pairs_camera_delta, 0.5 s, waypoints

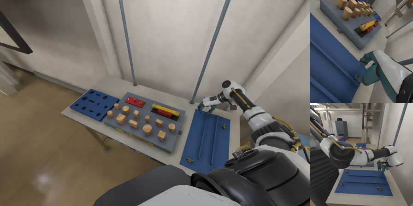R 340 59 798, 1 66 75, -98 -15 15, 29, tips 15 25 125, 24 69 125, 6 69 125, -10 40 66, -22 39 59. Base. Head -23 49. Camera 672, 0 -66 -75

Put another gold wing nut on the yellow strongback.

position x=+0 y=+0 z=-1 rotation rx=+0.0 ry=+0.1 rz=+0.0 grip=-1 thumb thumb_x=+0 thumb_y=-1 thumb_z=+0 middle middle_x=+0 middle_y=+0 middle_z=+0 ring ring_x=+0 ring_y=+0 ring_z=+0 little little_x=+0 little_y=+0 little_z=-1 | base forward=+14 left=+16 turn_left=-11.4 | head pan=+0.2 tilt=+0.0
